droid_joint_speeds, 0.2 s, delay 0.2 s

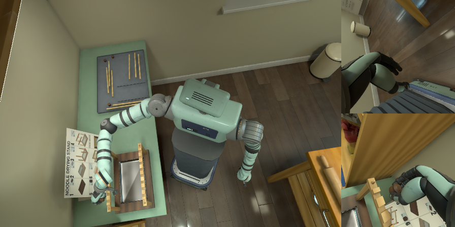R joints 46 61 -33 93 72 -95 90, 565 -365 1093, 5 7 -100, 88 -47 1, 14, tips 12 27 103, 19 54 107, 3 54 105. L joints -12 16 -10 46 38 -68 148, 40 354 555, 5 -40 -92, 79 -55 28, 30, tips 13 -18 104, 17 -61 105, 3 -60 105. Torso joints 369. Base. Camera 457 67 2300, -36 -21 -91, -37 93 -6

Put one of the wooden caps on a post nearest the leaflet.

[-0.01, -0.15, -0.09, -0.14, -0.25, 0.24, -0.18, 0.99, 0.000, 0.000, 0.000, 0.000, 0.000, 0.000, 0.000, 0.000, 0.000, -0.01, 0.00, 0.00, 0.01, 0.00, 0.00, 0.00, 0.63, 0.000, 0.000, 0.000, 0.000, 0.000, 0.000, 0.000, 0.000, 0.000, 0.000, 0.000, 0.000, 0.00]
